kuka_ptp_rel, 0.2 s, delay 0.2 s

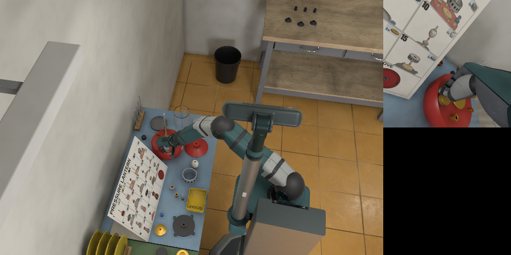R joints -64 65 83 -5 -10, 336 597 90, 10 -4 -99, 31 95 0, 0, tips 22 44 123, 17 52 124, 6 44 71. Torso joints 785. Base. Camera -653 230 1763, 57 13 -81, 21 -98 0

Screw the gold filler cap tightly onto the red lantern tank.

PTP_REL {A1 -0.01, A2 -0.14, A3 0.20, A4 -0.10, A5 -0.25}
GRIP(24.8)
SET_thumb({thumb_x -1.0, thumb_y -10.3, thumb_z 0.5})
SET_index({index_x -0.9, index_y 6.8, index_z 0.7})
